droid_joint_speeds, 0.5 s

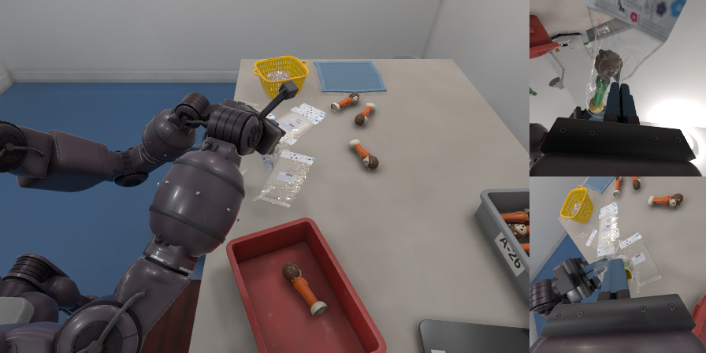R joints 132 14 -46 61 -116 57 21, 842 302 225, 33 77 -55, 78 -55 -29, 0. L joints 62 45 26 117 -132 56 152, 815 372 166, 95 -28 -15, 31 84 43, 2. Torso joints 8. Camera 856 -270 655, -3 71 -71, 100 3 -2

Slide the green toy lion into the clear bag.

[0.02, -0.01, -0.14, -0.08, 0.08, -0.13, 0.01, 0.97, 0.00, 0.00, 0.00, 0.00, 0.00, 0.00, 0.00, 1.00, 0.001]
